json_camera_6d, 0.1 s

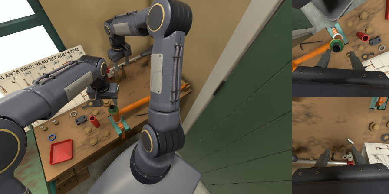R -131 -171 772, 0 55 84, -74 57 -37, 58. L -167 28 627, 0 55 84, -100 -1 0, 52. Base. Camera 1513, 0 -55 -84
{"right": {"position": [-0.131, -0.171, 0.772], "rotation": [0.677, 0.617, -0.402, -0.736, 0.565, -0.372], "gripper": 0.058}, "left": {"position": [-0.167, 0.028, 0.627], "rotation": [-0.007, 0.836, -0.548, -1.000, -0.005, 0.005], "gripper": 0.052}, "base": [0.000, 0.000, 0.000]}

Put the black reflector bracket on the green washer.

{"right": {"position": [-0.131, -0.172, 0.773], "rotation": [0.677, 0.616, -0.403, -0.736, 0.565, -0.372], "gripper": 0.058}, "left": {"position": [-0.206, 0.005, 0.638], "rotation": [-0.259, 0.807, -0.530, -0.966, -0.215, 0.144], "gripper": 0.052}, "base": [0.000, 0.000, 0.000]}
